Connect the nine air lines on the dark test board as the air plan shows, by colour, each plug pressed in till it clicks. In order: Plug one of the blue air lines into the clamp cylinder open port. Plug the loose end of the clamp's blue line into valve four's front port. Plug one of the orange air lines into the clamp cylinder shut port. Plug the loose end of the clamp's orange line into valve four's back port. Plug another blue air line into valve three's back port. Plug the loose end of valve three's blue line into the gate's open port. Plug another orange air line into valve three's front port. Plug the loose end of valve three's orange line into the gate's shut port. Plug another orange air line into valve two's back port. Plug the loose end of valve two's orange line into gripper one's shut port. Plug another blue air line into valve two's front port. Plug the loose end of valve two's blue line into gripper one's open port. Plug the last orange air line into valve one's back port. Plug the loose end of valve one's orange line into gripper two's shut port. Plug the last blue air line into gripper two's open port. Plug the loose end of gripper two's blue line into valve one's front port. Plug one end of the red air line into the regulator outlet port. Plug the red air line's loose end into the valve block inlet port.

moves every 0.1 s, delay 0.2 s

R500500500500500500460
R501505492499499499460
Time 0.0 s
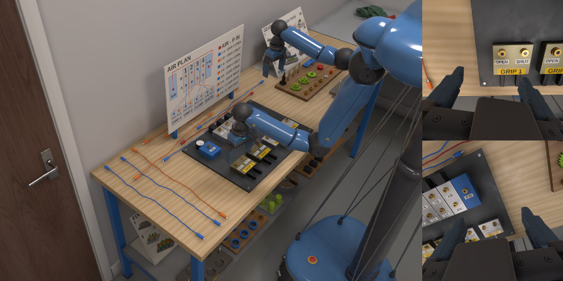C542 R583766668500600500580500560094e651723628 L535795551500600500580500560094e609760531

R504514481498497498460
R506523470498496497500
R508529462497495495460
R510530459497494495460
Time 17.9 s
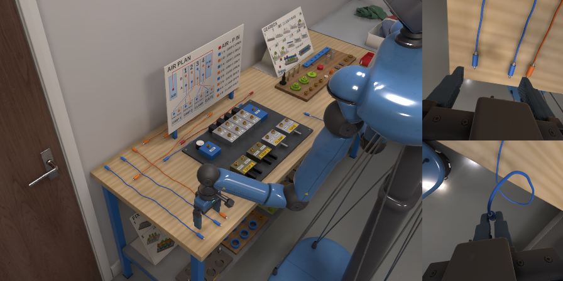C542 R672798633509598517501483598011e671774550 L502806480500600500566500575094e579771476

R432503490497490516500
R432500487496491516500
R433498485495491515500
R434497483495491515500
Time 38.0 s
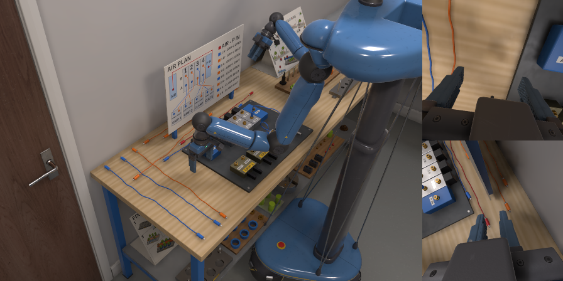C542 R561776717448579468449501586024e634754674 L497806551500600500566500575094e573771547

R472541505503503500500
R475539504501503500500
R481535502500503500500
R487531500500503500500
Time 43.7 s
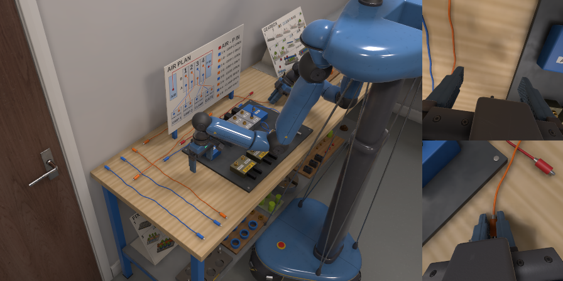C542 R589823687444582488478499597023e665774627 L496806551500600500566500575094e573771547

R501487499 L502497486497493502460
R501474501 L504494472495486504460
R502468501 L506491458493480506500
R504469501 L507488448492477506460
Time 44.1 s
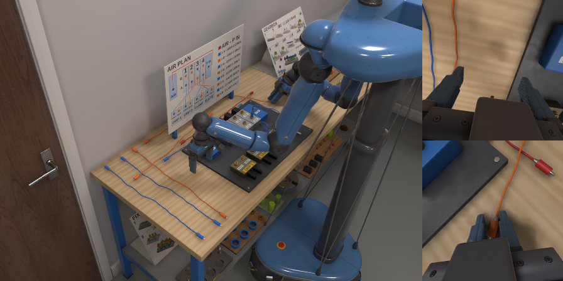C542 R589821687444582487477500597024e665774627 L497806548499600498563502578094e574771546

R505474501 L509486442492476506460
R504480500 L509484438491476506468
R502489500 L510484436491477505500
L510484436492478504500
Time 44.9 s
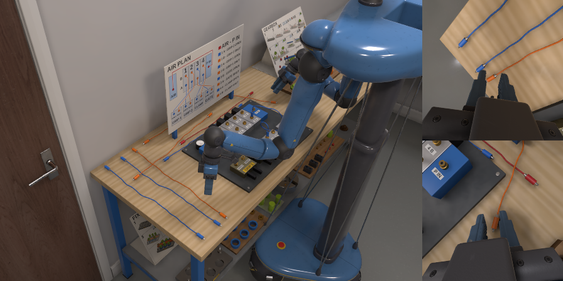C542 R591805687444582487477500597024e664774628 L504794499492596473500527596024e576772539

L510487451495488501500
L508488457495490500500
L507489464496492500500
L507490469497493501500
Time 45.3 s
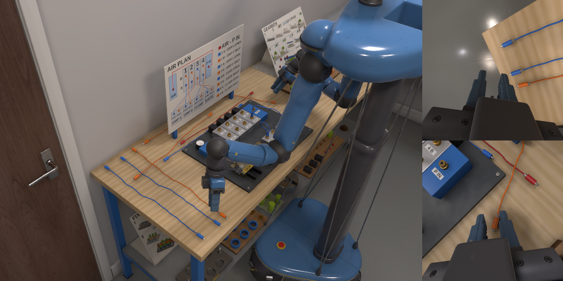C542 R591805687444582487477500597024e664774628 L508788475496593465479534592024e571770532

L506492475497494500500
L504494481498496500500
L502497490499498500500
L501498497
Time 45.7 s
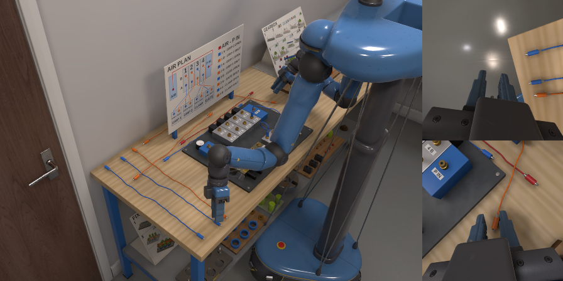C542 R591805687444582487477500597024e664774628 L511784461500592460469538587024e568768526

hold
hold
hold
hold
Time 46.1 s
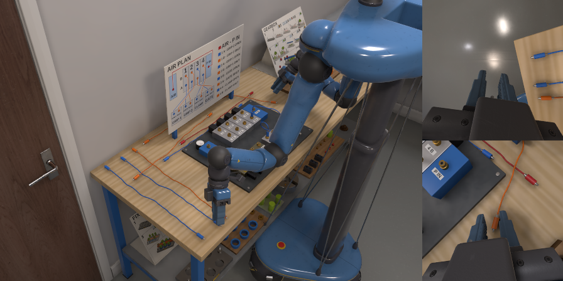C542 R591805687444582487477500597024e664774628 L512783458501591459467539586024e567767525

B499501496
B497504486
R500499500 B495509472
B492514458
B490517446
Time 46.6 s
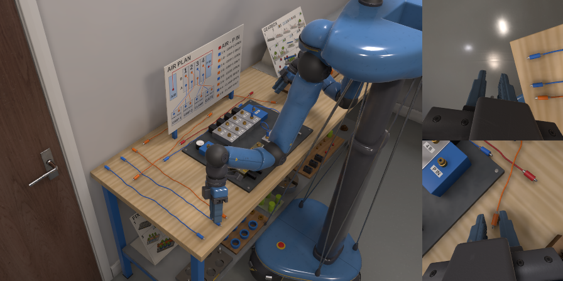C542 R595805688444582489480500598024e665774627 L508783461500591459470539587024e566767526

B489520437
B488522431
B487523429
B487522430
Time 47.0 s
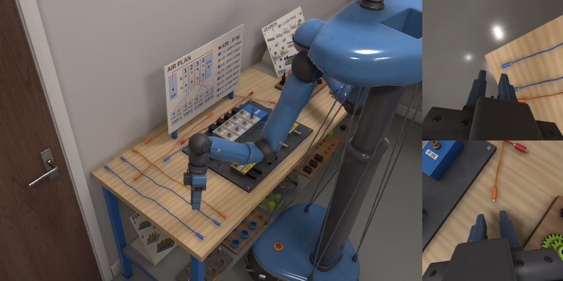C542 R613805685443582499497500600024e671774615 L489783477493591460485539591024e558767531

L500500500 B489521434
B490518442
B491515452
B493511465
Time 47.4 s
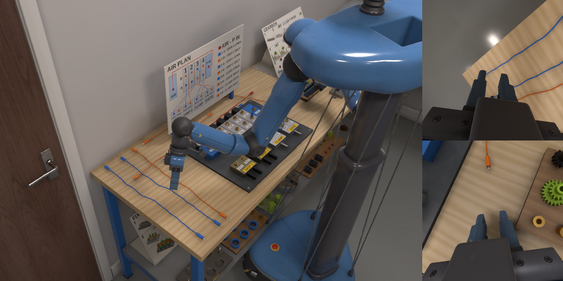C542 R632805680443582509516500599024e677774597 L471783498486591462502539592024e548767539

B496506479
hold
hold
hold
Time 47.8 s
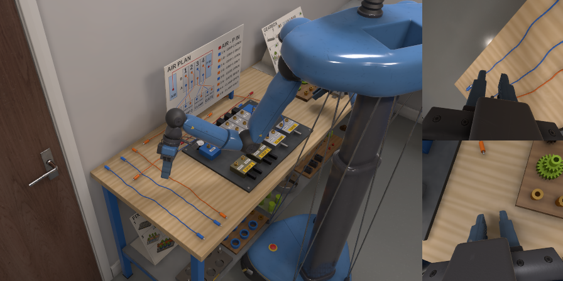C542 R643805675445582516527500596024e678774588 L463784512482591464512539591024e543767544

hold
hold
R488500500500495494500
R476500501500489487500
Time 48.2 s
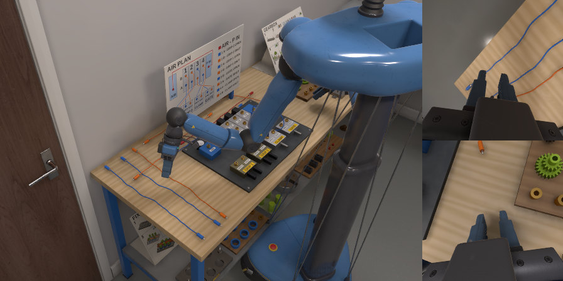C542 R643805675445582516527500596024e678774588 L463783512481591464512539591024e544767544

R466499503501484481500
R460498506502482477500
R453497509504481473500
R449495510505480471500
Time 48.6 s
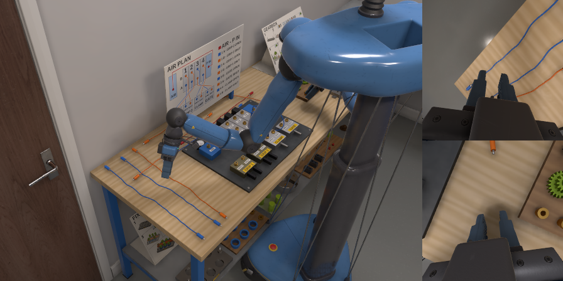C542 R631805676462592508508495600024e676773596 L463783512481591464512539591024e544767544

R447495511507480470500
R449496512508481470500
R452496509507482471500
R455495504507483474500
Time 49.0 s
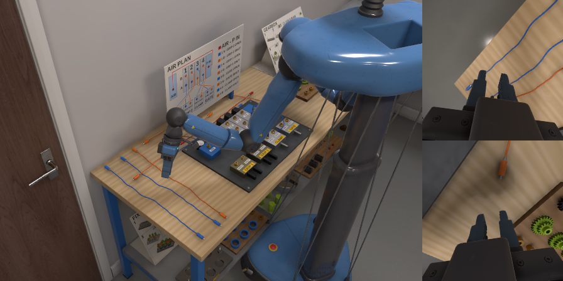C542 R609804681503599510475491596024e659767613 L463783512481591464512539591024e544767544

R460497500507485477500
R465499497507486480500
R473504496507488485500
R481510496505491489500
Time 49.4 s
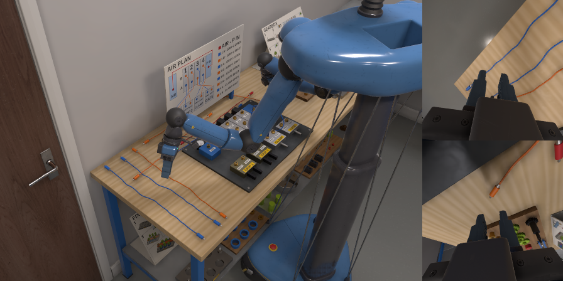C542 R590802683537590525450497586024e635755620 L463783512481591464512539591024e544767544

R491515498503495493500
R498515500502497497500
R501510501
hold
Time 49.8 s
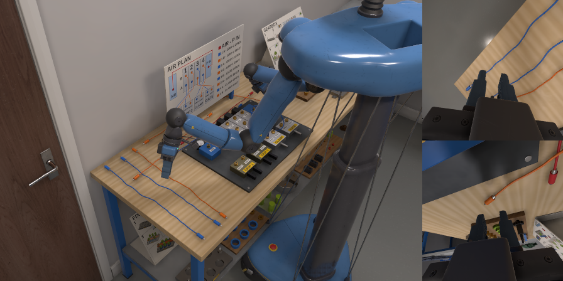C542 R583807681547581536440500580024e623747620 L463783512481591464512539591024e544767544

hold
hold
hold
hold
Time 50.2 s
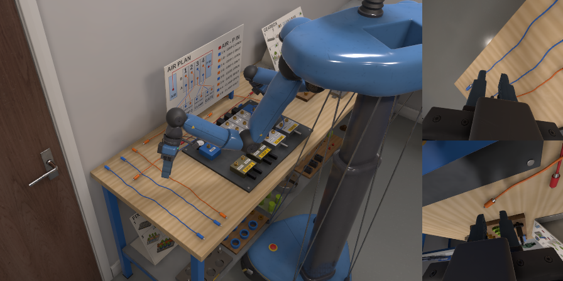C542 R583808682547581536439500579024e623747620 L463783512481591464512539591024e544767544

R501500500
hold
hold
R500500500
hold
